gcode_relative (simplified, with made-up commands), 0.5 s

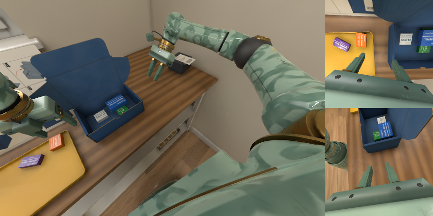R 580 -208 925, -14 59 -79, 97 23 1, 37. L 491 180 919, 12 -1 -99, -2 -100 1, 77. Base. Camera 185 -37 1242, 52 -30 -80, -49 -87 0

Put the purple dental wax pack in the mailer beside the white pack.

T2 G91 G1 X-1.0 Y121.6 Z-9.0 A-0.5 B-0.3 C-13.9 S84.6
